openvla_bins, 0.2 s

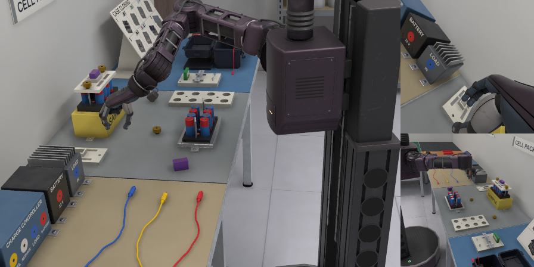R -230 -23 1502, -12 85 51, -99 -6 -13, 35, tips 13 15 105, 20 63 105, 5 63 105, -8 33 55, -18 32 50. Base. Camera 1562, -5 -89 -46

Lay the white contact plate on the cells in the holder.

129 128 128 128 128 128 111 128 128 128 128 128 128 128 128 128 128 128 128 128 128 128 136 127 131
